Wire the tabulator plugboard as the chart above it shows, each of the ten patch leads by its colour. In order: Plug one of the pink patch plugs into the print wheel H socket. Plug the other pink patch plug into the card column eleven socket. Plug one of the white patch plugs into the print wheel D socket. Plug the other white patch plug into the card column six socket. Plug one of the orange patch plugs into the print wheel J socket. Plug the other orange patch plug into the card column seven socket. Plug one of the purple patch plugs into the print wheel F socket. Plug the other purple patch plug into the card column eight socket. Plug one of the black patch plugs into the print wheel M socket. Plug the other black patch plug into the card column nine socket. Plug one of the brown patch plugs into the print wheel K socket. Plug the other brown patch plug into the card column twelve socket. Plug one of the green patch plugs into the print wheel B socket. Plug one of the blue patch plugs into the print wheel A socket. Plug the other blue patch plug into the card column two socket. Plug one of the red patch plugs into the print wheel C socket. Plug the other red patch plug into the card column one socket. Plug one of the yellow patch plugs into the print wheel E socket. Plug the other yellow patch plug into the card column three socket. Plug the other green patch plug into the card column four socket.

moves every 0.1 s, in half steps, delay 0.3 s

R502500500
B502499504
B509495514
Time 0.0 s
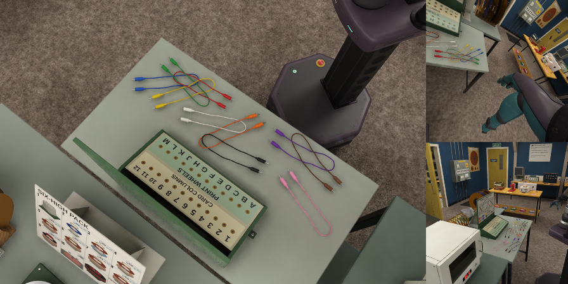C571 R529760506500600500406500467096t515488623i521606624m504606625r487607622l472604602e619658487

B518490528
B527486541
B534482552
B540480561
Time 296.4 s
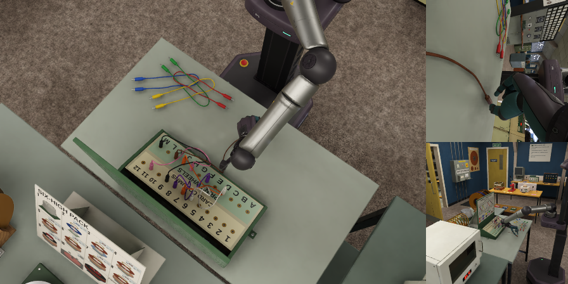C571 R538833377559575528457500590010t515529625i515565625m506544574r490540566l479539559e571739390

R499518504500500502500
R499522504
R500518502
R500512502
hold
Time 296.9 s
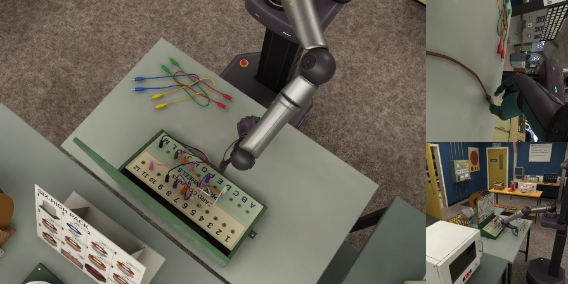C571 R538835378559576528457500590010t515529625i515565625m506544574r490540566l479539559e571741390

hold
Rt501505500i501495500
hold
Rt501506500i501494500
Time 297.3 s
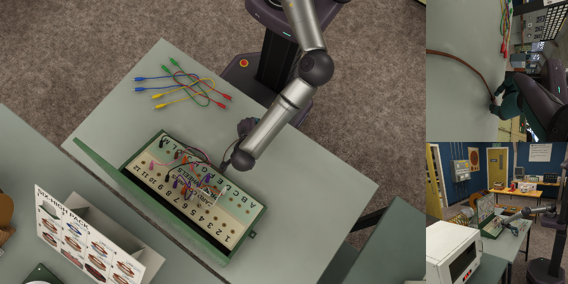C571 R538837378559576528457500590010t514529624i515565625m506544574r490540566l479539559e570742389

Rt500505500i501493500
Rt500505500i501493500
R502500502498500500500t500503500i501492499
Rt500506498i501492497
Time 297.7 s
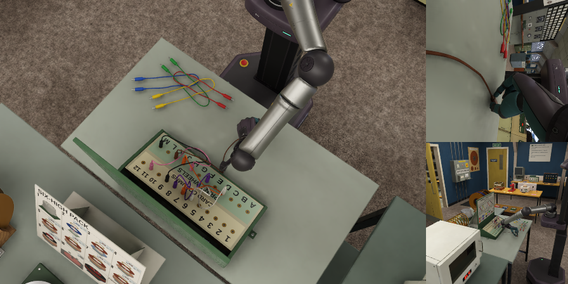C571 R538837378559576528457500590003t515534625i516561626m506544574r490540566l479539559e570742389

Rt501512496i502486495m500500497r500500497l500500498
Rt502517494i503482493l501500497
Rt502516494m500500497r500500497
Rt502517494i503482493m500500497r500500497l501501497
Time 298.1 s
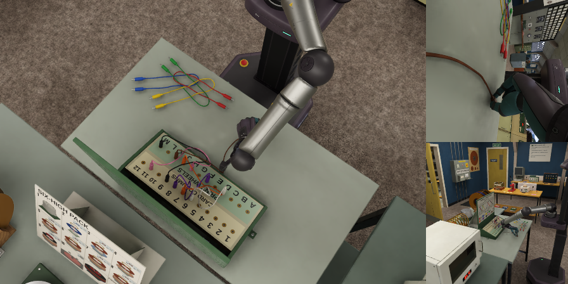C571 R538837378559576528457500590001t515535625i516559626m506544574r490540566l479539559e570742389

Rm500500497r500500497
Rm500500497r500500497l500500498
Rm500500497r500500497l500500498
hold
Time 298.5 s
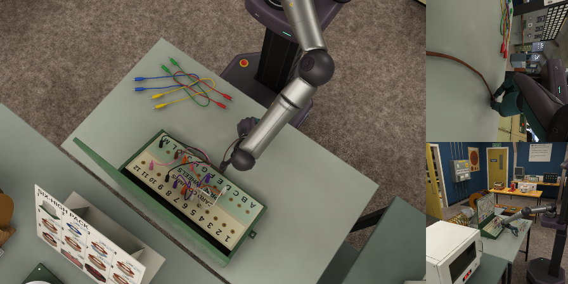C571 R538837378559576528457500590000t515537624i516558626m506544570r490540562l479540556e570742389

R500494502m500500497r500501498l500501498
R498482502500500498500
R489458505t502514495i503484494m500500497r500501498l500501498
R473428506500498500500t501510497i502489497
R450406509495492509500t501508497i501491497m500501498r499501499e517442508
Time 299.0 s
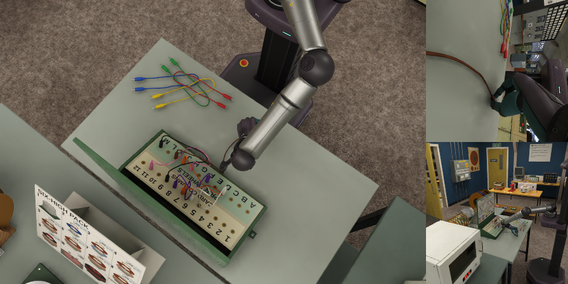C571 R538837378559576528457500590000t515536624i516558626m507544566r490540558l479541553e570741390

R424392508487480520500m500501500r499502500
R404392507478466531500l500500501
R392400506468456540500t501510497
R385412503462448541500t501512497i502489497
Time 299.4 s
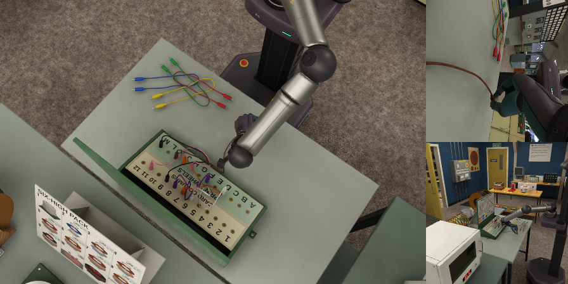C571 R532826378557578528455501589001t515536624i516558626m507545563r490541556l478541551e572732391

R379424500456442541500t501513496i502487496m500500499
R374434493453438538500t502514496i503485495r500501499l500500499
R370442489453436536500t502516495i503483494
R371450481453436536500t502517494i503482493e517452526
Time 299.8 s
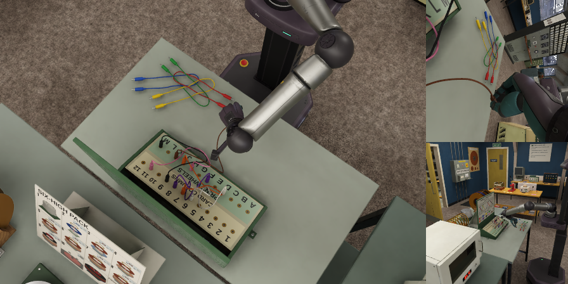C571 R514811378533592523435504576001t515536624i516558626m507545564r490543557l478541552e581719396

R372458475453434538500e499454520
R377466471450434542500e476448517
R383474470448436543500e437428518
R393482471446440541500
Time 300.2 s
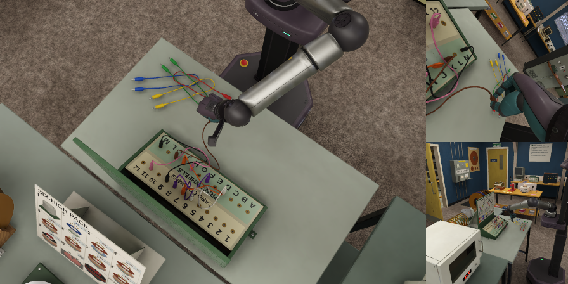C571 R492802375509599505412506546000t515536625i516558626m507545563r490543556l478541551e584710400

R407488473445446537500
R417490475443450533500e294404549
R423490471440452526500e283442550
R430494462433450519500e286488542
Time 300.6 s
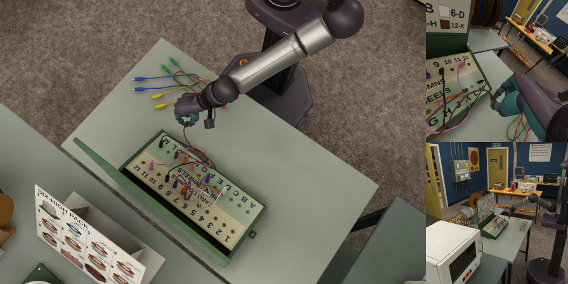C571 R473799369491597476401493512000t515536625i516557626m507545563r490543556l478541551e568696404

R433502457428446510500e287530538
R431510454425444504500e292570532
R430520452428444496500e306600530
R430528452435448491500e329624527
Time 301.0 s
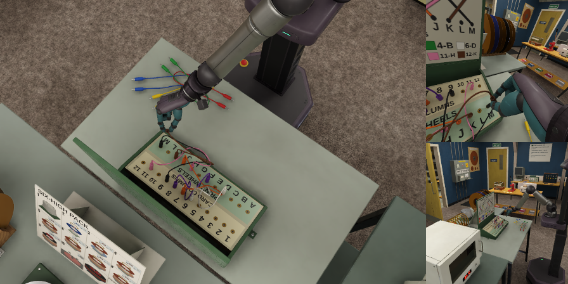C571 R459798363487582444403478490000t515536625i516557626m507545563r490543556l478541551e534690411

R438540453449458489500
R447548457465472491500
R462546465481484493500
R475538476
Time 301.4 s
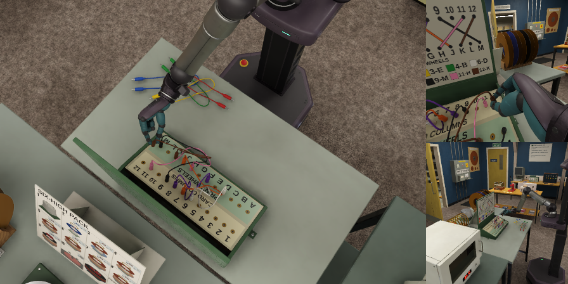C571 R448800353509556417409471471000t515536625i516557626m507545563r490543556l478541551e506707415

R488524486t503515495i503485495
R495512495498500500500t502510497i502490497l501501500
Rt502509497i501492497
Rm500500501r500499500l501500501
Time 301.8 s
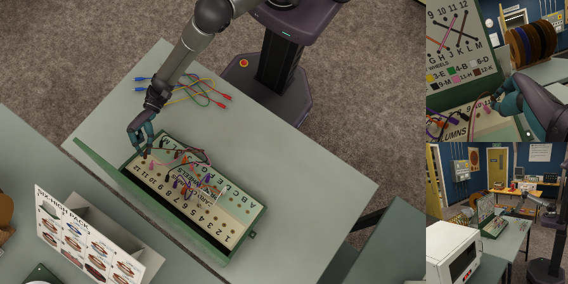C571 R442807347519546413411471465000t515536625i516557626m507545563r490543556l478541551e498719416

Rr500499501
hold
hold
R499502504t501508498m500499501
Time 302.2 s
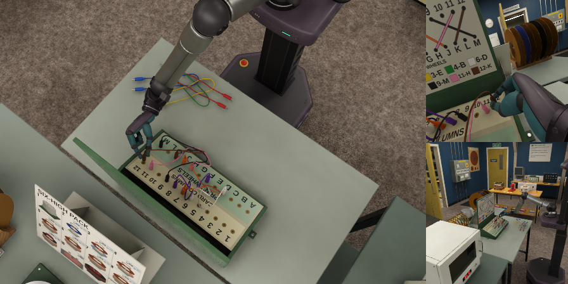C571 R442808347519545413411471465001t515536624i516558626m507545563r490543556l478542551e498720415

R497504506
R497506506i501492498r500500501l500499501
R498506502t502508498m500500501
R498508500
R498510500
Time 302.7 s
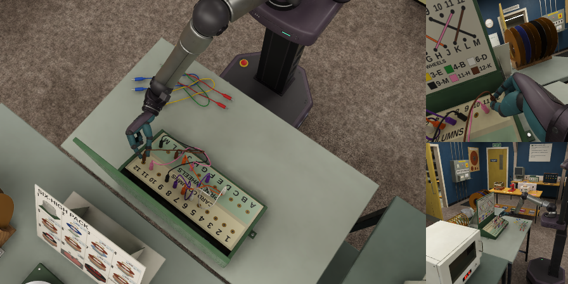C571 R442808347519545413411471465001t515536625i516558626m507544565r490542557l478541552e498721416

R498512500
R498510500
hold
hold
